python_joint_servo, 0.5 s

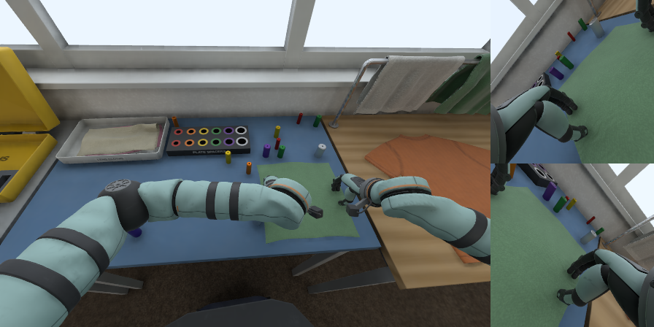R joints 3 73 -5 136 59 -80 78, 423 -338 12, 1 0 -100, 100 -8 1, 31, tips 13 18 104, 18 62 105, 4 61 105. L joints 81 7 -74 97 70 -123 137, 438 -135 13, 1 0 -100, -100 7 -1, 33, tips 13 -18 104, 18 -63 105, 3 -64 106. Torso joints 150. Base. Head -8 38. Camera 208 -14 492, 60 -11 -79, -14 -99 3
right.servo_j([0.058, 1.273, -0.084, 2.366, 1.028, -1.396, 1.367])
right.gripper.move(0.031)
right.move_thumb(0.013, 0.018, 0.104)
right.move_index(0.018, 0.062, 0.105)
right.move_middle(0.004, 0.061, 0.105)
left.servo_j([1.421, 0.129, -1.284, 1.690, 1.219, -2.153, 2.385])
left.gripper.move(0.033)
left.move_thumb(0.013, -0.018, 0.104)
left.move_index(0.018, -0.063, 0.105)
left.move_middle(0.003, -0.064, 0.106)
torso.move(0.150)
base.move(0.000, 0.000, 0.000)
head.move(-0.141, 0.663)

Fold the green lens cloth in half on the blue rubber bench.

right.servo_j([0.137, 1.300, -0.110, 2.339, 1.153, -1.461, 1.372])
right.gripper.move(0.036)
right.move_thumb(0.013, 0.012, 0.105)
right.move_middle(0.003, 0.060, 0.105)
left.servo_j([1.432, 0.134, -1.241, 1.661, 1.280, -2.133, 2.334])
left.gripper.move(0.037)
left.move_thumb(0.013, -0.013, 0.105)
left.move_index(0.018, -0.062, 0.105)
left.move_middle(0.003, -0.060, 0.105)
head.move(-0.143, 0.664)
